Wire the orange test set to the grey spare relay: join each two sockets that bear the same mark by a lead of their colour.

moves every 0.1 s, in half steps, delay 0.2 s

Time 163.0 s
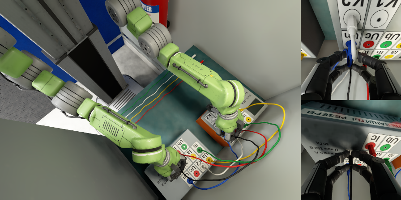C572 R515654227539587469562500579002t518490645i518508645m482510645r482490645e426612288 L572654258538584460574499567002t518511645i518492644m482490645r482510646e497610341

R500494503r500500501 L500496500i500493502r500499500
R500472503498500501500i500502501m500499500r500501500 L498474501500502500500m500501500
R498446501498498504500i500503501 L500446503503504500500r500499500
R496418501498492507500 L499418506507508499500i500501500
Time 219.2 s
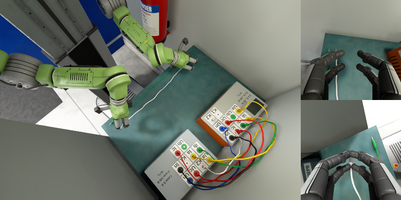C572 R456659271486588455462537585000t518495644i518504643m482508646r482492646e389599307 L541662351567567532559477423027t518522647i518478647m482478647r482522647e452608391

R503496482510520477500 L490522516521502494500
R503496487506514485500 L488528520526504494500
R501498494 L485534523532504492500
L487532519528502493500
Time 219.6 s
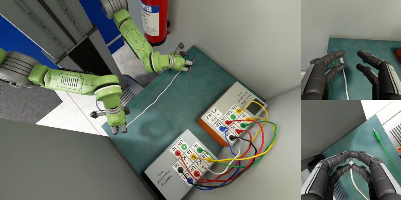C572 R457658267496593464482535592000t518495644i518504643m482508646r482492646e385599309 L539666354571558540556486419027t518522647i518478647m482478647r482522647e453610392

L490524513520500496500
L495514509510500500500
hold
hold
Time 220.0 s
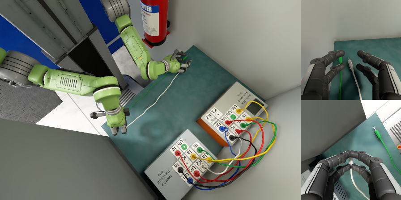C572 R457658267496593464484535592000t518495644i518504643m482508646r482492646e385599309 L537672358574547548555499416027t518522647i518478647m482478647r482522647e456612390

L497498500500500500500
hold
L500500500
L501502502500498500500t500498500i500503500m500502500r500498500
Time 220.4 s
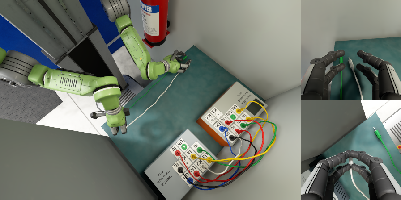C572 R457658267496593464484535592000t518495644i518504643m482508646r482492646e385599309 L537672358574547548555500416027t518522647i518478647m482478647r482522647e456612390

L507510499500486500500t500495500i500506500m500505500r500495500
L515522496500474500500t500495500
L513528494500476500500t500495500i500505500m500505500r500495500
L507528497500486500500t500496499i500506498m500505498r500495498
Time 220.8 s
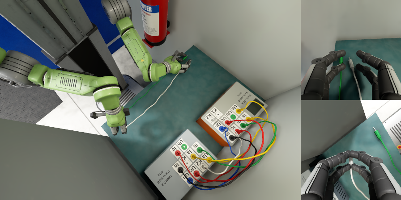C572 R457658267496593464484535592000t518495644i518504643m482508646r482492646e385599309 L538674358571547553560500420021t518519647i518482647m482481647r482519647e457613387

L500522500t500488495i500518493m500517493r500483493
L498512501t500498499i500503499m500503499r500497499
L498506501t500494498i500509497m500509497r500491497
R497498503 L498506501t500504503i500495503m500493503r500507503
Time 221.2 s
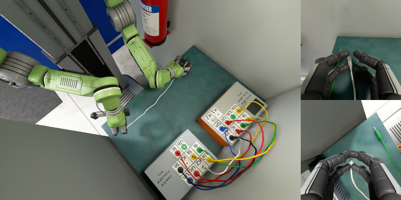C572 R457658266496593464484535592000t518495644i518504643m482508646r482492646e385599309 L539680358565546560567500426001t518510644i518493644m482491644r482509644e462615379

Lt500500503i500499503m500494503
L500504503t500500502i500499503r500506503
Lt500496500i500502501m500495502r500505502
Lt500494500i500505500
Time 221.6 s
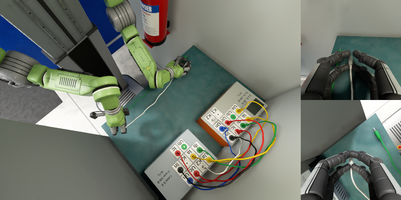C572 R456658267496593464484535592000t518495644i518504643m482508646r482492646e385599309 L539680358566546559567499426003t518511646i518492645m482490644r482511645e462615378

Lt500495500
Lt500492496i500513494m500510497r500490497
Lt500484491i500525486m500522491r500478491
Lt500491495i500515493m500512496r500488496
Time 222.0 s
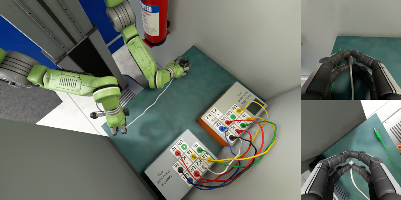C572 R456658266496593464484535592000t518495644i518504643m482508646r482492646e385599309 L539680358566546559567499426000t518507647i518493647m482489645r482512645e462615378

hold
Lt500477486i500534477m500530482r500469482
Lt500465472i500548455m500544462r500455462
Lt500462469i500550450m500547457r500452457
Lt500463470i500549450
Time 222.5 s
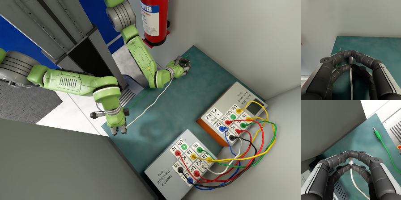C572 R456658266496593464484535592000t518495644i518504643m482508646r482492646e385599309 L539680358566546559567499426000t518505646i518496646m482492645r482509645e462615378

hold
R501500502 L500502503
R507500502500502497500 L503484500491500502500
R514500501501506494500 L510462497483500504500
R521500501502508493500 L529442482474500503500
R528500500505510491500 L546436468467500504500r500453457
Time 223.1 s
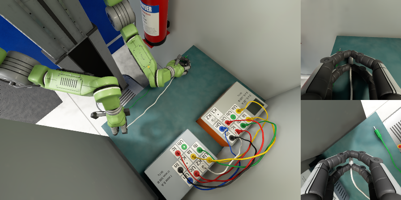C572 R458658267497593464485535592000t518495644i518504643m482508646r482492646e385599309 L540678357565550557567497426000t518504645i518496646m482492645r482508645e462614379

R530500499504510489500 L559440455465498505500
R532500498504510489500 L564448448468498508500
R529502497502510490500 L552460450466496509500
R527500496502510490500 L533470458465494511500
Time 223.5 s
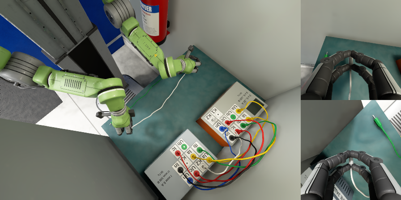C572 R464659267501594467494533594000t518495644i518504643m482508646r482492646e389599308 L550666350562564545568483429000t518504645i518496646m482492645r482508645e461611380

R520500496502508493500 L509480467465492511500
R516500497502506493500 L491486474466490512500
R512502498502504496500 L481494477467486514500
R509502498500504497500 L480496475469484512500
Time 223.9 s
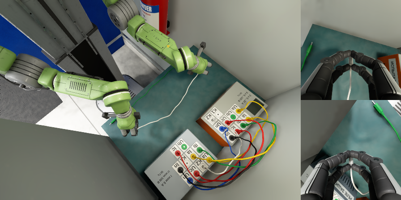C572 R470659265504595468502532595000t518495644i518504643m482508646r482492646e393600307 L556661340555578529574472439000t518504645i518496646m482492645r482508645e466609376

R509502498500502497500 L480498475469482512500
R510502497500502497500 L480498475470482514500
R509502498500502497500 L480498475470480514500
R507502499500502497500 L479500474472478513500
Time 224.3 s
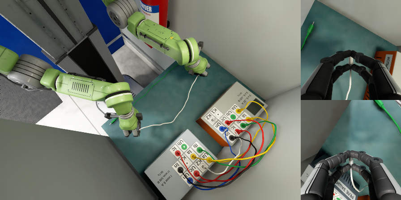C572 R472660265505595469505531595000t518495644i518504643m482508646r482492646e395601307 L551660334544588516583466455000t518504645i518496646m482492645r482508645e466607376

R507500499500504497500 L477500475473476511500
R507500499502504496500 L477500478474474513500
R507502499 L478500476473474511500
R509504498500504497500 L477500475475474510500
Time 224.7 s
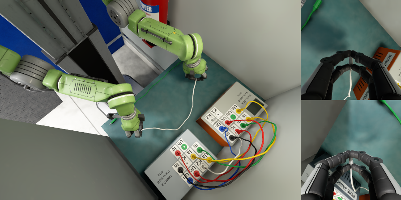C572 R474660264506595469508530595000t518495644i518504643m482508646r482492646e396601306 L547661328534594504592468477000t518504645i518496646m482492645r482508645e466606376

R509502498502506496500 L477502475475474510500
R510502500502506493500 L477502475476472509500
R513502503501508492500 L477502478476470509500
R515504506502512490500 L474502477475472507500
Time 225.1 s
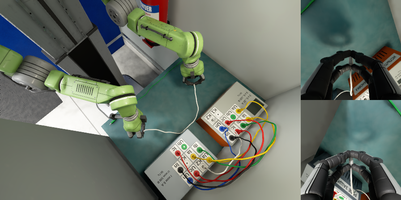C572 R477661264508595470512529595000t518495644i518504643m482508646r482492646e398601306 L542661322527596492596473502000t518504645i518496646m482492645r482508645e466605376

R516504510504516486500 L474504477477472506500
R520504515505520483500 L474506477477470506500
R522504518503524482500 L475504476477470506500
R525504521504528479500 L474504475478472505500
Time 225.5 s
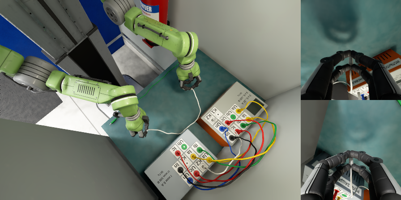C572 R480662265513595471524525594000t518495644i518504643m482508646r482492646e399602306 L537662317525595481594480527000t518504645i518496646m482492645r482508645e463605379

R525506524505530478500 L475504476480474504500
R524506527504530476500 L476506480481476502500
R523504525504530476500 L478504482483478501500
R523504525502530477500 L479506484484478503500
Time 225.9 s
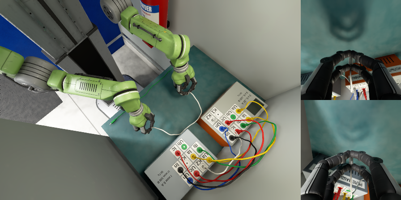C572 R486664270521593471546517587000t518495644i518504643m482508646r482492646e398602306 L532663311527592472587489548000t518504645i518496646m482492645r482508645e460606382

R526504525502530477500 L481506482484480503500
R526504525502530477500 L482504484486482501500
R519504520500524482500 L484502487490488500500
R511502514500516487500 L488502492493492501500
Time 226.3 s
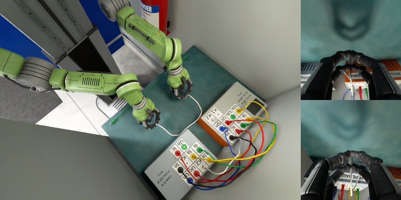C572 R492664275529590467566506574000t518495644i518504643m482508646r482492646e398603306 L528664307530589466578497562000t518504645i518496646m482492645r482508645e457606385

R506500508501508492500
L497500500499498498500
hold
hold
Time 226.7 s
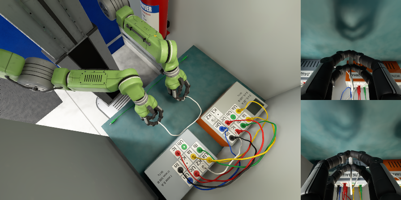C572 R495665277533587464574500567000t518495644i518504643m482508646r482492646e398604306 L526665305532588464575500566000t518504645i518496646m482492645r482508645e456606386

R495476491 L500476500
R492450481 L504450499
R487426472 L513426497
R486414467 L520416496
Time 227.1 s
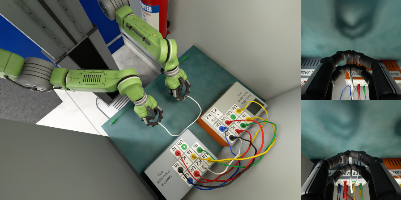C572 R494662276533587464574500567000t518495644i518504643m482508646r482492646e397604306 L527662305533587464575500567000t518504645i518496646m482492645r482508645e456606386

R488408463 L527408496
R493408462 L533408496
R498410463497502500500 L543408499499500498500
R505412465 L550412501
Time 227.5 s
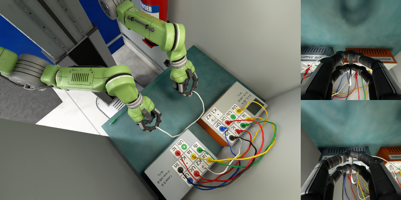C572 R492644269533587464574499567000t518495644i518504643m482508646r482492646e396600306 L531644305533587464575500567000t518504645i518496646m482492645r482508645e458603383

R512418467 L557418503
R522426464 L562426501
R538450451499500498500 L568448489
R555474440 L568474473497500500500
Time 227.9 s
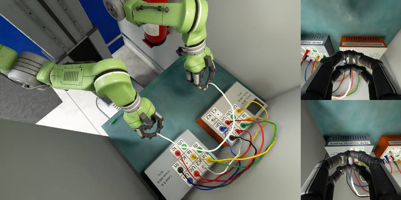C572 R494626261533587463574500567000t518495644i518504643m482508646r482492646e401595305 L543626305533587463575500566000t518504645i518496646m482492645r482508645e466598376

R569492436 L559492462
R576500438 L547500457
R577504440 L536504453
R573510441499500496500 L528510452497498497500
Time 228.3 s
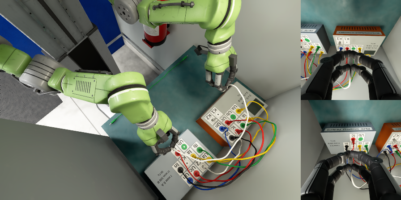C572 R507621248533587463574500567000t518495644i518504643m482508646r482492646e415591299 L557621298532587462575501566000t518504645i518496646m482492645r482508645e478594367

R558534451 L513534453
R538558464 L500560456
R518560481 L493562469
R505546491 L491548482
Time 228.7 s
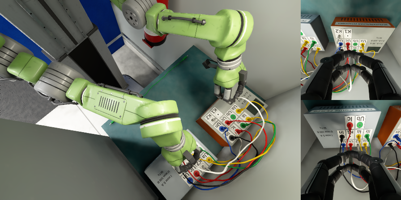C572 R521626236534587463575499567000t518495644i518504643m482508646r482492646e430589291 L562627288533586462574501567000t518504645i518496646m482492645r482508645e484593361

R499526498 L492524493
L496508501
hold
hold
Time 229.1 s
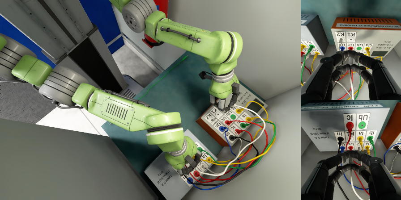C572 R523634234534586463575499567000t518495644i518504643m482508646r482492646e432591290 L562635284534586462574500567000t518504645i518496646m482492645r482508645e484596359

hold
R498520501494500499500 L499520498
R498542501493500501500 L497540497
R497554503 L497552500
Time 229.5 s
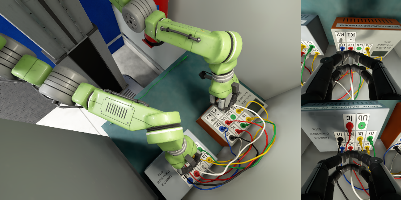C572 R523635234535586462575499567000t518495644i518504643m482508646r482492646e432591290 L562635284534586462574501567000t518504645i518496646m482492645r482508645e484596359

R498550501497500500500 L498550501
R498544501 L498544501
R497536503 L497534500
R497528503 L497524500
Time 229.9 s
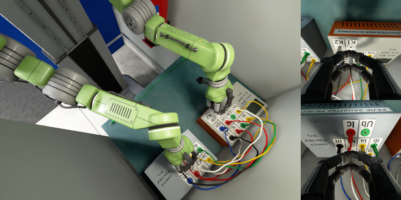C572 R523646234534585459575502567000t518495644i518504643m482508646r482492646e431595291 L562646284534586462574501567000t518504645i518496646m482492645r482508645e484599360

R497524503 L498518501
R495522504 L498514501
R497518503 L497514503
hold
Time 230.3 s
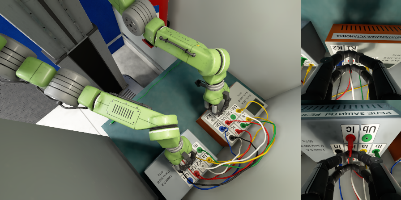C572 R523651234534585459575502567000t518495644i518504643m482508646r482492646e431596291 L562652284534586462574501567000t518504645i518496646m482492645r482508645e483601360

R496506501 L497508503
hold
hold
R496512501 L498510501
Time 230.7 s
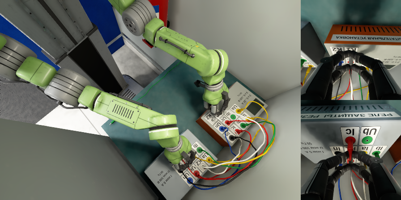C572 R523652234535584459575502567000t518495644i518504643m482508646r482492646e431597291 L562653284534586461574501567000t518504645i518496646m482492645r482508645e483601360

R496518501 L497518503
R496524501 L497526503
R494532502 L495536504
R494540502 L495544504
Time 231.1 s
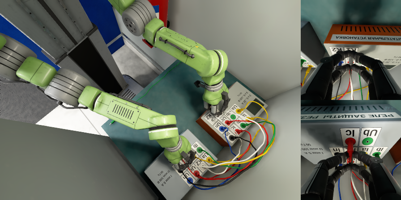C572 R523653234535584459575501567000t518495644i518504643m482508646r482492646e431597291 L562653284535585461574501567000t518504645i518496646m482492644r482508645e483601360

R496544501 L495544504
R494544502 L495546504
R494540502 L495542504
R496522501 L497524503508502507500m500547458
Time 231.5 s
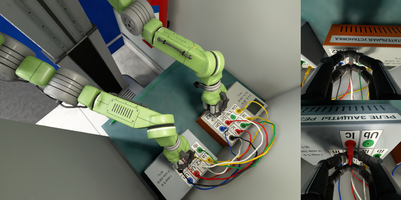C572 R523655234537583458575501567000t518495644i518504643m482508645r482492646e431598291 L562655284537584459574500567000t518504645i518496646m482492644r482509644e483602360

R497504500 L497506503
R497500500 L498502501
Lm500547457
hold
